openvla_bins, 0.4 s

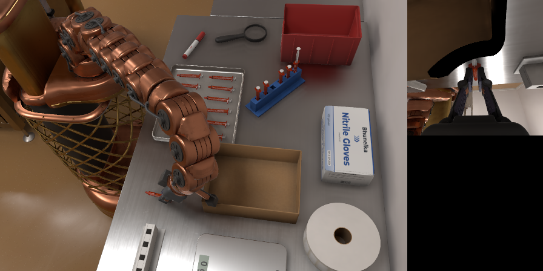R -102 162 1001, -38 38 85, -31 81 -50, 9. Camera 932, -9 -55 -83

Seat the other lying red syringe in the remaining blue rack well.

128 121 120 123 136 128 18
